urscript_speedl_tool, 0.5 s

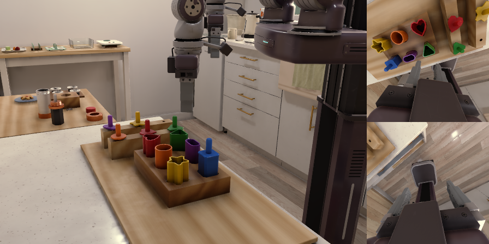R 102 156 1191, 0 100 0, -2 0 100, 94. L 12 231 806, 0 100 -1, 9 1 100, 36. Base. Camera 397, 0 32 95, 100 -1 0

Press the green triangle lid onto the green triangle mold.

speedl(in_tool([0.000, 0.001, 0.000, 0.00, 0.00, 0.00]), a=5) # right
rq_move(0) # right
speedl(in_tool([0.074, 0.174, 0.056, 0.00, 0.01, -0.02]), a=5) # left
rq_move(157) # left
set_base([0.000, 0.000, 0.000])
